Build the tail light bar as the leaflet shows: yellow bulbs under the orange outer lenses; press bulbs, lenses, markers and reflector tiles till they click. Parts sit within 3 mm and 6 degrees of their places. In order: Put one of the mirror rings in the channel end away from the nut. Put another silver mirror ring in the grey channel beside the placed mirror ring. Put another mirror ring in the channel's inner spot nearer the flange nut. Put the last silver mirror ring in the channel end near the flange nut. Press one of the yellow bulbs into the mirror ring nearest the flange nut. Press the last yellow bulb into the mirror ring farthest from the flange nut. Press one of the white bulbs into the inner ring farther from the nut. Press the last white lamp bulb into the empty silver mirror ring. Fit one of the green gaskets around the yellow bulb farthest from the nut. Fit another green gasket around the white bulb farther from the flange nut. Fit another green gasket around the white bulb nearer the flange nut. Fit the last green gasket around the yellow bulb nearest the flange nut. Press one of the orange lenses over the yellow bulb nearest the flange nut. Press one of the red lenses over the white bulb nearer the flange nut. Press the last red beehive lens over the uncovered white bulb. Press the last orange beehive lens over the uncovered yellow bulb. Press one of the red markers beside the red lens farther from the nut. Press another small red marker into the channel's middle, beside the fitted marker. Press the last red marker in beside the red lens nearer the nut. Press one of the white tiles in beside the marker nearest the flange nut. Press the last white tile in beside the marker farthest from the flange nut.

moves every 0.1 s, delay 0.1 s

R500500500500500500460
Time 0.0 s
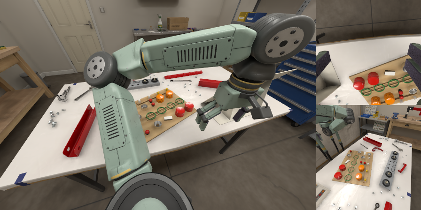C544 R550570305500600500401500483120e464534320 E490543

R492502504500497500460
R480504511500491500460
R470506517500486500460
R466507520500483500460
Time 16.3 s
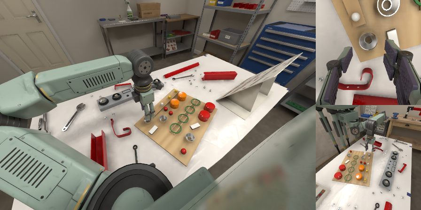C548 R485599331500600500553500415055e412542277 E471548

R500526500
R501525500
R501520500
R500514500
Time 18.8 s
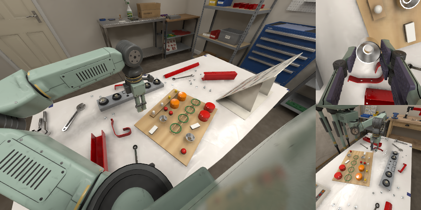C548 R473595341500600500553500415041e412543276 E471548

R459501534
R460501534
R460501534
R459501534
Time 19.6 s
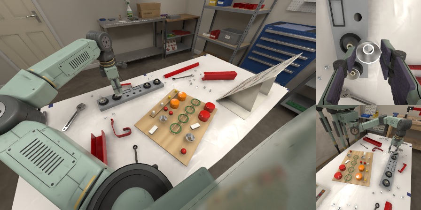C548 R438595370501600499553499415041e413549285 E471548

R486516512
R494514505
R498507502
hold
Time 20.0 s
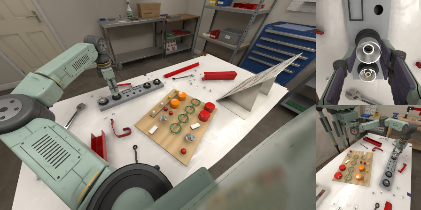C548 R431600376500600500553500415041e414553289 E471548

hold
R501503500
R501506500
R500506500
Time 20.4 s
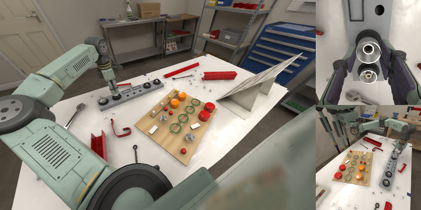C548 R432602377500600500553500415041e414553289 E471548

R500505500
R500504500
R500504500
R500505500
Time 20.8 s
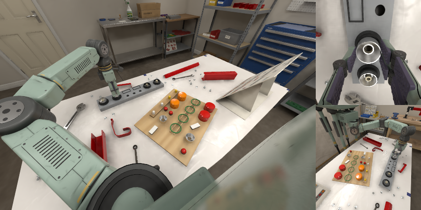C548 R431604377500600500553500415041e414554289 E471548

R500507500
hold
hold
hold
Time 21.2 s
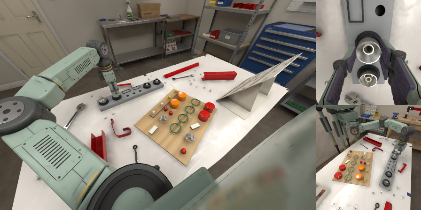C548 R431604377499600501553501415041e413555289 E471548

R499504499
R498501499
hold
hold
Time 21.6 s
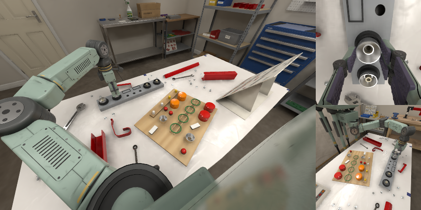C548 R431604376500600500553500415041e413554288 E471548

hold
R499500500
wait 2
R500500500
hold
R500503500
R500505500
hold
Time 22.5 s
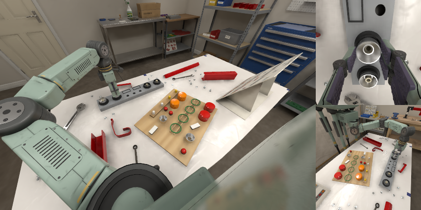C548 R431605376500600500553500415041e413555288 E471548

hold
hold
R500503500
R500506500
R501507500
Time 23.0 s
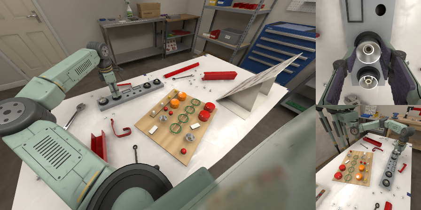C548 R431606376500600500553500415041e413555288 E471548

R501506500
R500504500
R500503500
R500502500
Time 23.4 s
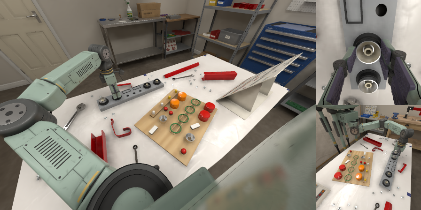C548 R432609376499600500553500415041e413557288 E471548

hold
hold
R500502500499500500514
hold
R500502500500500500500
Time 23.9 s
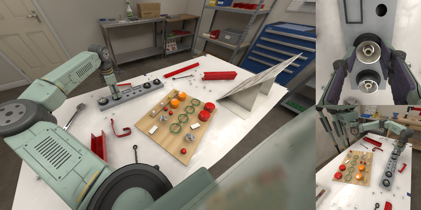C548 R432609377500600500553500415041e413557289 E471548

hold
hold
hold
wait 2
R501488500
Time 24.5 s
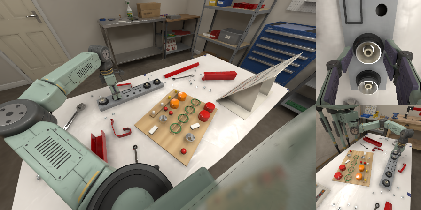C548 R432609376500600500553500415055e413557288 E471548

R505476497
R519475489
R533482481
R543490476
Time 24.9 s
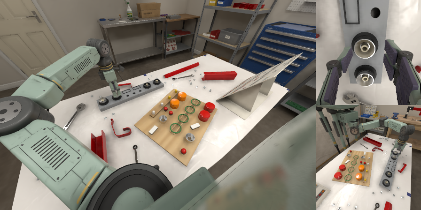C548 R435602374500600500553500415055e413553287 E471548

R546496473
R547500472
R548501472
R548500472e502497502
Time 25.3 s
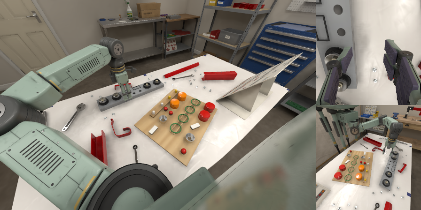C548 R455599363499600501553501415055e413549284 E471548

R549500472
R549500472
R549500472
R548500472
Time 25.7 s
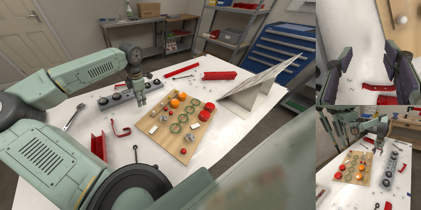C548 R476599351499600501553501415055e415546285 E471548

R548500472
R543500476e513497518
R537500479e511509523
R529501483e510509520
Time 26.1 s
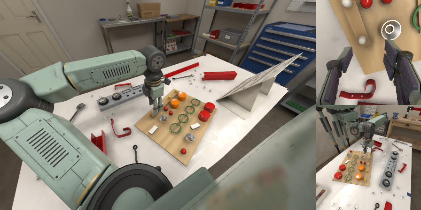C548 R496599339499600500553501415055e420543292 E471548

R521501488e509502513
R512500494
R504500498
hold
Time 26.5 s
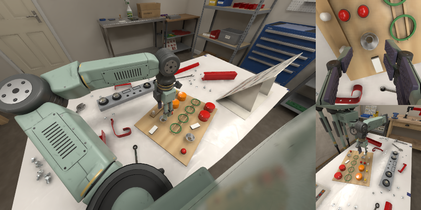C548 R506599334500600500553500415055e423544298 E471548

hold
R500511500
R500522500
R501526499
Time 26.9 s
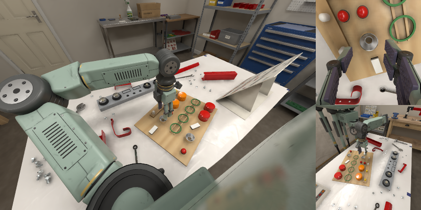C548 R506601334500600500553500415055e423545298 E471548

R501525499
R500520499
R500514500
R500507500
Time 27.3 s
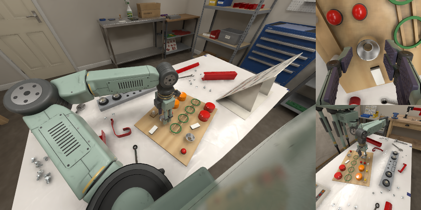C548 R506612333500600500553500415055e422549299 E471548

hold
hold
hold
R500500500500500500460
R500500500500500500460
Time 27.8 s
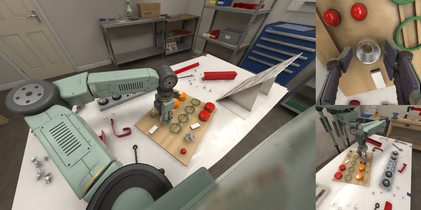C548 R506613333500600500553500415055e422550300 E471548

R500500500500500500460
R500500500500500500460
R500500500500500500460
R500500500500500500490
